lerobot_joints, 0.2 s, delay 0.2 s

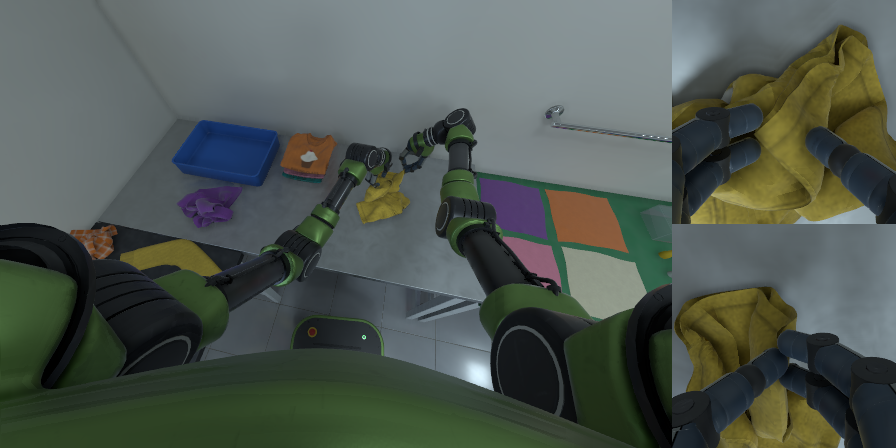R joints 8 47 47 48 -90 98, 740 -218 88, 0 14 -99, -24 -96 -14, 0, tips 0 -6 146, 12 5 148, -12 3 148. L joints -26 31 71 19 -51 157, 687 -112 73, 18 -17 -97, 70 -67 24, 26, tips 0 22 145, 12 -21 147, -12 -21 147. Torso joints 598. Base. Head 5 62. Camera 100 4 784, 46 4 -88, 9 -100 0
{"right_j1.pos": 8.5, "right_j2.pos": 47.3, "right_j3.pos": 47.1, "right_j4.pos": 47.7, "right_j5.pos": -90.1, "right_j6.pos": 97.9, "right_grip.pos": 0, "right_thumb_x.pos": 0.0, "right_thumb_y.pos": -6.4, "right_thumb_z.pos": 146.0, "right_index_x.pos": 11.5, "right_index_y.pos": 5.0, "right_index_z.pos": 147.7, "right_middle_x.pos": -11.5, "right_middle_y.pos": 3.2, "right_middle_z.pos": 147.8, "left_j1.pos": -25.7, "left_j2.pos": 31.4, "left_j3.pos": 70.8, "left_j4.pos": 18.9, "left_j5.pos": -50.8, "left_j6.pos": 156.6, "left_grip.pos": 20, "left_thumb_x.pos": 0.0, "left_thumb_y.pos": 21.8, "left_thumb_z.pos": 145.5, "left_index_x.pos": 11.5, "left_index_y.pos": -21.1, "left_index_z.pos": 146.9, "left_middle_x.pos": -11.5, "left_middle_y.pos": -21.1, "left_middle_z.pos": 147.1, "t1.pos": 597.6, "forward.pos": 0.0, "left.pos": 0.0, "turn_left.pos": 0.0, "pan.pos": 5.1, "tilt.pos": 62.0}

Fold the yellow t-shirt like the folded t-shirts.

{"right_j1.pos": 8.5, "right_j2.pos": 47.3, "right_j3.pos": 47.0, "right_j4.pos": 47.7, "right_j5.pos": -90.1, "right_j6.pos": 97.8, "right_grip.pos": 0, "right_thumb_x.pos": 0.0, "right_thumb_y.pos": 13.2, "right_thumb_z.pos": 135.6, "right_index_x.pos": 11.5, "right_index_y.pos": -11.3, "right_index_z.pos": 139.8, "right_middle_x.pos": -11.5, "right_middle_y.pos": -13.6, "right_middle_z.pos": 139.1, "left_j1.pos": -26.6, "left_j2.pos": 37.6, "left_j3.pos": 62.3, "left_j4.pos": 15.4, "left_j5.pos": -56.7, "left_j6.pos": 158.1, "left_grip.pos": 20, "left_thumb_x.pos": 0.0, "left_thumb_y.pos": 22.1, "left_thumb_z.pos": 145.9, "left_index_x.pos": 11.5, "left_index_y.pos": -21.5, "left_index_z.pos": 147.0, "left_middle_x.pos": -11.5, "left_middle_y.pos": -21.0, "left_middle_z.pos": 147.1, "t1.pos": 597.6, "forward.pos": -0.1, "left.pos": 0.0, "turn_left.pos": 0.0, "pan.pos": 5.1, "tilt.pos": 62.0}
